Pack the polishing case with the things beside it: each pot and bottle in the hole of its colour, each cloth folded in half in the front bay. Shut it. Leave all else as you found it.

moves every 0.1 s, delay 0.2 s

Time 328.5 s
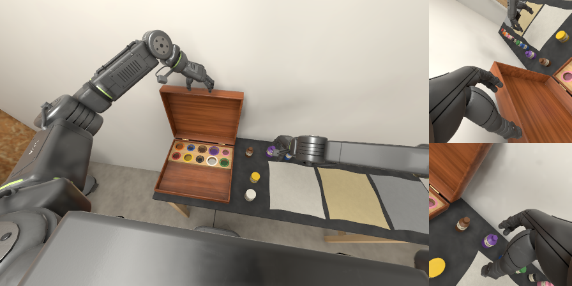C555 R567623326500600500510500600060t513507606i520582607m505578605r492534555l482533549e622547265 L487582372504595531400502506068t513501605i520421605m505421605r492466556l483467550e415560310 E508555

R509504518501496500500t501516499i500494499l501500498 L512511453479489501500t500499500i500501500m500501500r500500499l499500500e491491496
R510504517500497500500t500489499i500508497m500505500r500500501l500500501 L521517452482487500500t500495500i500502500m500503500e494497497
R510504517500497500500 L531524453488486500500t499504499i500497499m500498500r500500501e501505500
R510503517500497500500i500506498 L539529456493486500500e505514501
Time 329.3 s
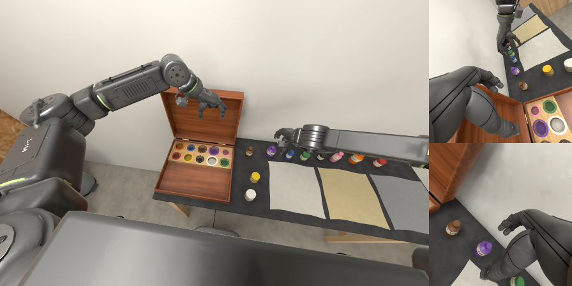C555 R573625338500600500502500600067t513500604i520579605m505579605r492534555l482533550e621546267 L501593344499600501402499481063t512498605i520422605m505423605r492466556l482467550e411558308 E508555

R509504517500497499500e496507506 L548535464500486499500e521516508
R509504517500497499500 L548536467500486499500e538526509
R509504517501497500500 L549537470500487499500
R509504517501496500500 L550540473500488499500
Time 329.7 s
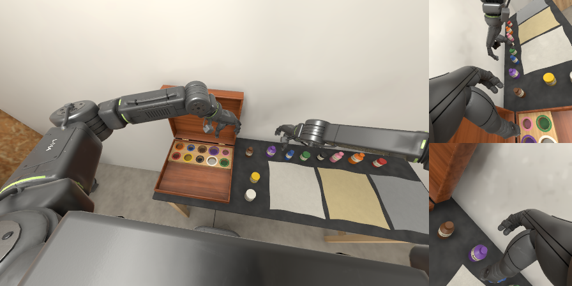C555 R576627344500600500498500600067t513499604i520579605m505579605r492534555l482533550e619546269 L515605333499600500406500466064t512499605i520422605m505423605r492466556l482467550e419565311 E508555

R509503518501496500500 L550540477500488499500
R509503518500496500500 L550541480500489499500
R509503518500497500500 L550542482501489500500
R509503517500497500500 L550542483501490500500
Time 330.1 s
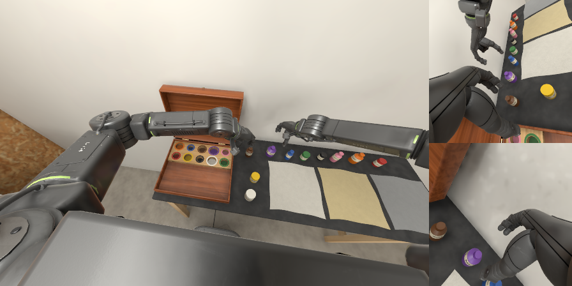C555 R579628349500600500493500600067t513499604i520579605m505579605r492534555l482533550e618548271 L531617325500600500411500454064t512499605i520422605m505423605r492466556l482467550e433574312 E508555

R508503516501497500500 L547540484501490500500
R507503514501497500500 L541535486501491499500e546522487
R505502511 L531527489501493499500
R503501507e496506505 L521519492
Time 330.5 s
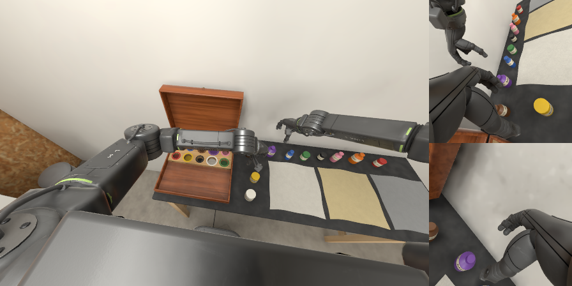C555 R582630355500600500490500600067t513499604i520579605m505579605r492534555l482533550e616548274 L547630320500600500417500445064t512499605i520422605m505423605r492466556l482467550e449584310 E508555

R501500504500499499500 L511511496500498500500
R499499501 L504505498500499500500
L501501499
hold
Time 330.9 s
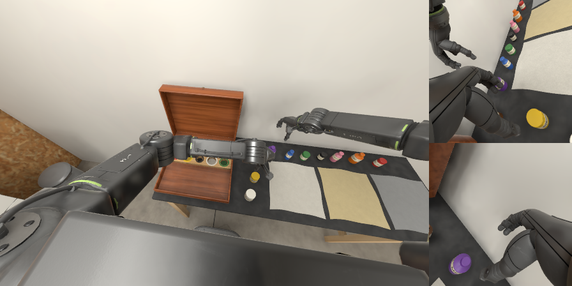C555 R583630358500600500488500599067t513499604i520579605m505579605r492534555l482533550e614548276 L554636318500600500420500441064t512499605i520422605m505423605r492466556l482467550e458588307 E508555

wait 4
R498499498 L498499500
hold
hold
L498499499
hold
hold
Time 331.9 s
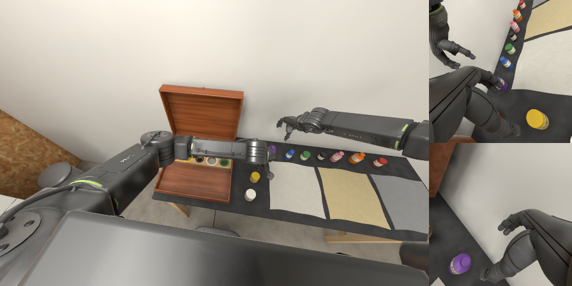C555 R583630358500600500488500599067t513499604i520579605m505579605r492534555l482533550e614548276 L554636319500600500420500440064t512499605i520422605m505423605r492466556l482467550e459588307 E508555

hold
R498501499 L499502499
R498507499e499509501 L499507499e501506499
R498515499e499518501 L499516499e501515499
R499525498e499526501 L499525499e501524499
R499532499e498532502 L499533499e501530498
R499532499e498532502 L499532499e500530499
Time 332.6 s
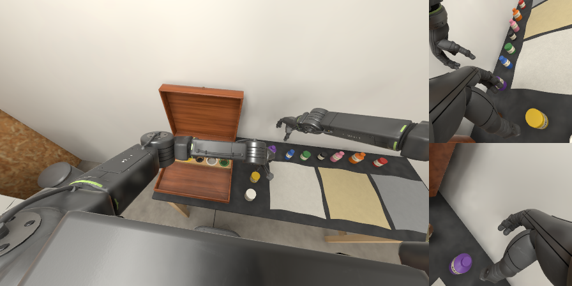C555 R583631358500600500488500599067t513499604i520579605m505579605r492534555l482533550e614549276 L554637319500600500420500440064t512499605i520422605m505423605r492466556l482467550e459588307 E508555

R499531499e498531502 L499531499e500530499
R499529499e499530502 L498529499e500529500
R499528498e499529502 L498528499e500529500
R498527499e499529501 L498527499e500529500
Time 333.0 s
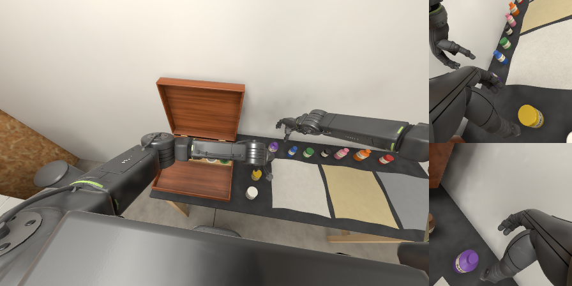C555 R583632358500600500488500599067t513499604i520579605m505579605r492534555l482533550e614550276 L554638318500600500420500441064t512499605i520422605m505423605r492466556l482467550e459589306 E508555

R498527499e499528501 L499526499e501528500
R499523499e500526501 L499523499e501526501
R499515499e500519500 L499516499e501519502
hold
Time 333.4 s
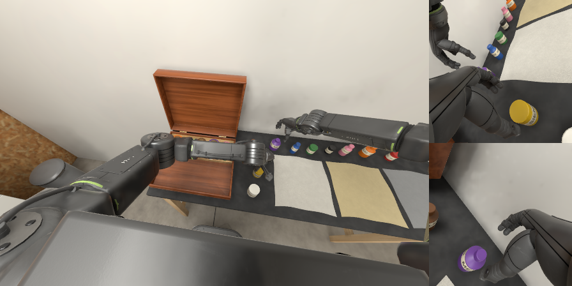C555 R583632358500600500488500599067t513499604i520579605m505579605r492534555l482533550e614550276 L554638319500600500420500440064t512499605i520422605m505423605r492466556l482467550e459589306 E508555

L499502499
hold
hold
R499503499t500504500i500496500m500496500 L499501499t500497500i500505500m500504500
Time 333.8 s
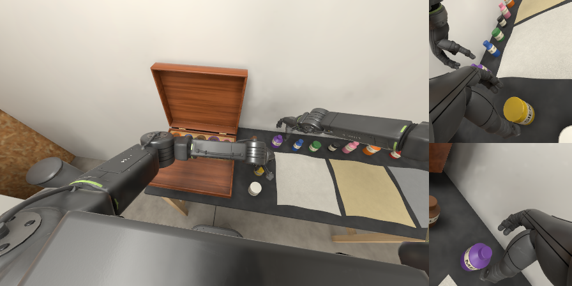C555 R583630358500600500488500599067t513499604i520579605m505579605r492534555l482533550e614549276 L554637318500600500420500440064t512499605i520422605m505423605r492466556l482467550e459588307 E508555

R499507499t500506500i500497500m500497500 L499504500t500496500
R499514499t501521500i500490501m500490500r500500498l500500498 L499508500
R499519498t500503500i500498500m500498500r500501500l501500500 L498512500t500497500i500503500m500502500
R499524498t500496500r500500501 L498514499t501489500i500506500m500506499r500500498l500500498
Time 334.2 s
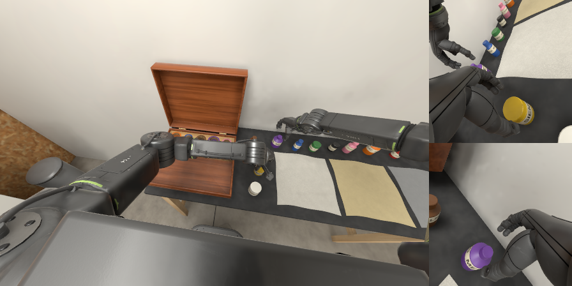C555 R583632358500600500488500599059t513504605i520576605m505576605r492534555l482533550e614550276 L554637319500600500420500440057t512496605i520427605m505426605r492466556l482467550e459588307 E508555

R499526498r500500501l500500501 L498515499t500499500i500501500m500501500r500500499l500501500
R499526498 L498515499500499500500i500498500m500498500r500500501l500500501
R499523499 L499514499r500500501l500500501
R499517499 L499510499
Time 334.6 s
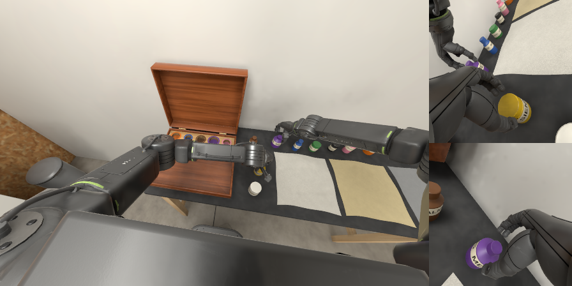C555 R583639358500600500488500599057t513505605i520574605m505574605r492534556l482533550e613554277 L554642319500600500420500440048t513491605i520430605m505430605r492466555l482468550e459590305 E508555

R499512499 L499507499
hold
hold
hold
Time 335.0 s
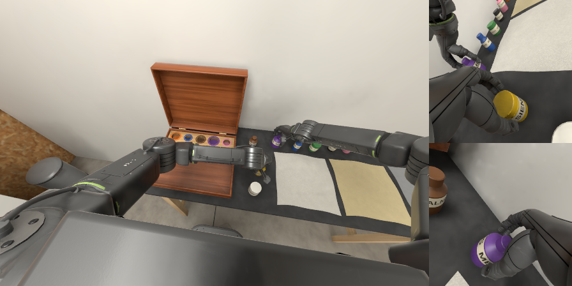C555 R583645358500600500488500599058t513504605i520574605m505574605r492534556l482533550e611558278 L554645319500600500420500440054t513494605i520428605m505427605r492466556l482467550e459592304 E508555

hold
Rt500502500i500497500m500497500 Lt500498500i500504500m500503500
Rt500504500i500495500m500495500 Lt500496500i500506500m500505500
Rm500495500 Lt500496500
Rt500504500i500495500m500495500 Lt500496500i500505500m500505500
Rt500504500i500495500m500495500 Lt500496500i500505500m500505500
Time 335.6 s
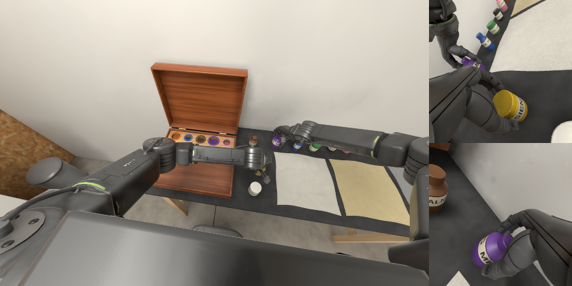C555 R583645358500600500488500599054t513505605i520572605m505572605r492534556l482533550e611558278 L554645319500600500420500440050t513492605i520431605m505430605r492466556l482467550e459592304 E508555

Ri500495500m500495500 Lt500496500i500505500m500505500
Rt500504500i500495500m500495500 Lt500496500i500504500m500505500
Rt500499500i500495500m500495500 Lt500501500i500499500m500505500
Rt500502500i500499500m500499500 Lm500502500
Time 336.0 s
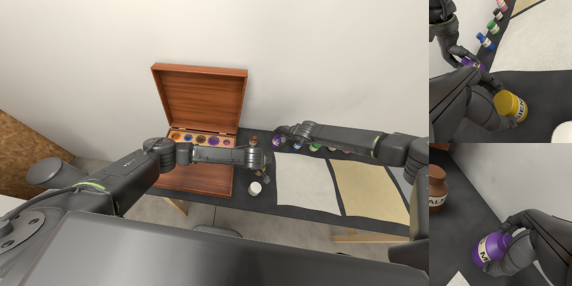C555 R583645358500600500488500599044t513509605i520566605m505566605r492534556l482533550e611558278 L554645319500600500420500440040t513488605i520436605m505436605r492466556l482467550e459592304 E508555

Rt500510499i500497499m500497499r500500498l501500499 Lt500492499i500503500m500502499r500500499l500500499
Rt501518497i500494499m500495498l501500498 Lt501484497i500507499m500504498r500500497l500500498
Rt501520497i499492499m500493498r500500497 Lt501488498i500505499m500503499l501500498
Rt501519497i499489499m500490498l501500498 Lt501489498i499506499m500505499r500500497l501500498
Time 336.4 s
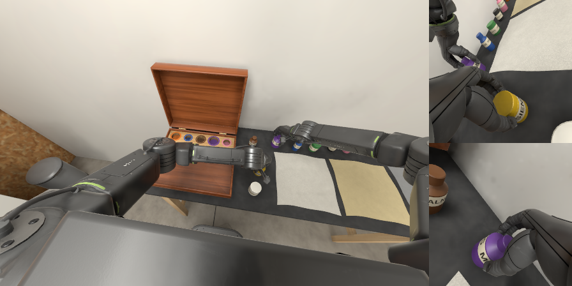C555 R583645358500600500488500599041t513510605i520564605m505564605r492534555l482533549e611558278 L554645319500600500420500440038t513488605i520437605m505438605r492466555l482467550e459592304 E508555

Ri499489498r500500498l500500498 Lt501489499i499507499m500506499l501500498
Rm499490497r500500498l500500498 Lt501488498m500506498r500500498l500500498
Rt501519497r500500498l500500498 Lr500500498l500500498
Lt501487498r500500498l500500498
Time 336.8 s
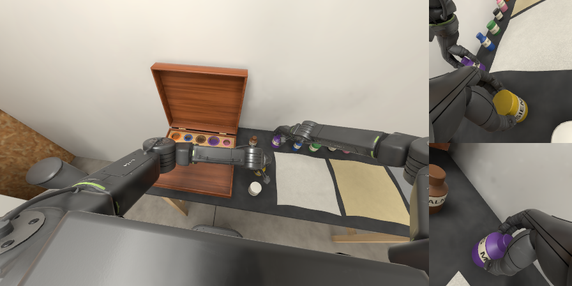C555 R583645358500600500488500599039t513512604i520563605m506563605r492534552l482533547e611558278 L554645319500600500420500440036t513487604i520437605m505438605r492466552l483467547e459592304 E508555

Rr500500498l500501498 Lt501486498i499507499r500500498
Lm500506499r500499498l500499498
hold
Rr500501498l500501499 Lt501486498
Lt501485498i499508499m500507498r499499499l500499499
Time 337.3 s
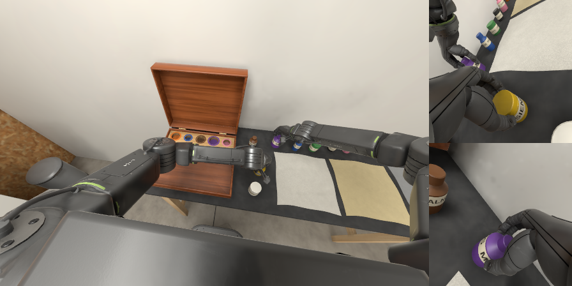C555 R583645358500600500488500599039t513511605i520563605m505562605r492534549l482534544e611558278 L554645319500600500420500440036t513486604i520437605m505438605r492466549l482467544e459592304 E508555

hold
R499498498 Lt501484497
R499493497r499501499 L498494499i499509498r500499499
R499486496 L498486499
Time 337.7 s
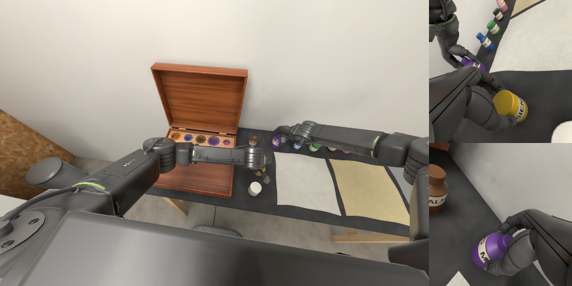C555 R583645358500600500488500599039t513511605i520563605m505562605r492534548l482535543e611558278 L554645319500600500420500440036t513486605i520437605m505438605r491465548l482465543e459592304 E508555

R498472494 L498471500t501483497m500508498
R497459492 L497458500e497482513
R493450489 L489452502500499500500e489479515
R487449488500499500500 L478454506500498500500e480479515
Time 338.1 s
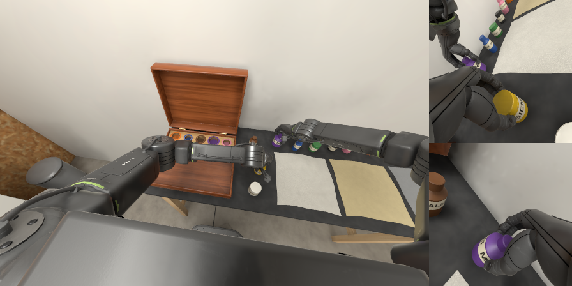C555 R583641357500600500488500599039t513511605i520563605m505562605r491535547l482535543e612556277 L553641319500600500420500440036t513486605i520438605m505438605r492464547l482465543e459591305 E508555

R474458487500497500500 L463467510499497500500e467485511
R461470487500496500500 L453481514499496500500e457490506
R451483487499495500500 L446492516499495500500e450494502
R446491488499494500500 L443497518500495500500e448494498
